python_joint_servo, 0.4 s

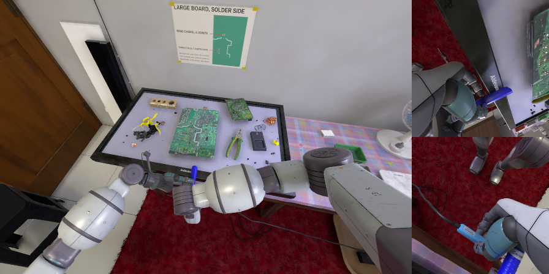R joints 84 21 -108 108 39 -77 -72, 469 41 522, 69 -8 -72, -71 10 -69, 13, tips 20 42 153, 30 75 154, 6 76 155. L joints 30 35 -23 103 82 -68 102, 525 71 613, -4 -100 1, -2 1 100, 23, tips 22 -39 153, 30 -84 155, 6 -80 155. Torso joints 380. Base. Head 0 52. Camera 227 0 1324, 62 0 -78, 0 -100 0
right.servo_j([1.470, 0.368, -1.882, 1.890, 0.679, -1.342, -1.259])
right.gripper.move(0.013)
right.move_thumb(0.020, 0.042, 0.153)
right.move_index(0.030, 0.075, 0.154)
right.move_middle(0.006, 0.076, 0.155)
left.servo_j([0.526, 0.607, -0.408, 1.799, 1.440, -1.188, 1.777])
left.gripper.move(0.023)
left.move_thumb(0.022, -0.039, 0.153)
left.move_index(0.030, -0.084, 0.155)
left.move_middle(0.006, -0.080, 0.155)
torso.move(0.380)
base.move(0.000, 0.000, 0.000)
head.move(-0.001, 0.902)

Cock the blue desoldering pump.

right.servo_j([1.479, 0.374, -1.856, 1.857, 0.764, -1.319, -1.302])
right.gripper.move(0.000)
right.move_thumb(0.024, 0.071, 0.141)
right.move_index(0.029, 0.056, 0.147)
right.move_middle(0.006, 0.065, 0.150)
left.servo_j([0.535, 0.606, -0.415, 1.792, 1.443, -1.202, 1.781])
left.gripper.move(0.027)
left.move_thumb(0.022, -0.036, 0.153)
left.move_index(0.030, -0.085, 0.155)
left.move_middle(0.006, -0.082, 0.154)
